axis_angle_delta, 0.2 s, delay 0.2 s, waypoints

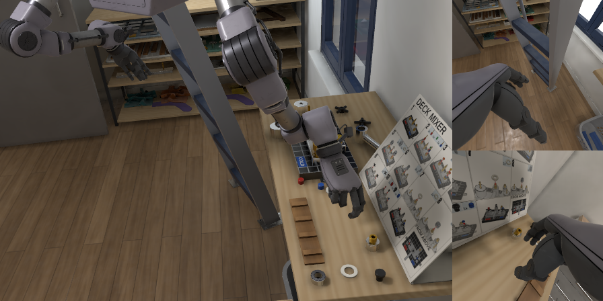R 5 -608 91, 0 1 -100, -50 -86 -1, 56, tips 15 11 124, 24 82 125, 5 82 125, -11 40 66, -27 37 59. L 158 250 219, 9 -53 -84, -70 -63 33, 96, tips 15 12 123, 26 -105 124, 5 -106 125, -16 -106 122, -40 -102 103. Base. Camera -828 -941 867, 63 54 -56, 60 -80 -10

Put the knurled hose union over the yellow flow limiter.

right position: -2.4 -7.5 -2.8; rotation: -0.15 0.12 -0.98 1.6; gripper: 5.6; thumb: 0.0 0.0 0.0; index: 0.0 0.0 0.0; middle: 0.0 0.1 0.0; ring: 0.0 0.1 -0.1; little: 0.0 0.0 0.0
left position: 0.1 0.0 0.0; rotation: 0.88 -0.08 -0.46 0.5
base: 0.0 0.0 0.0
